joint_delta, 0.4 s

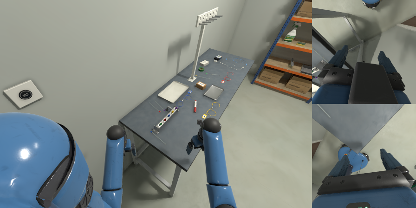R joints -26 26 86 3 -109 165, 538 16 142, 3 7 -100, 67 -74 -3, 94. L joints 30 -7 121 2 -112 -171, 346 364 95, 4 0 -100, -62 78 -3, 94. Torso joints 725. Base. Head 28 44. Camera 103 38 855, 63 33 -70, 47 -88 0

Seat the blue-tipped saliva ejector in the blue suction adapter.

R500501498500501500500 L496510485504500545460
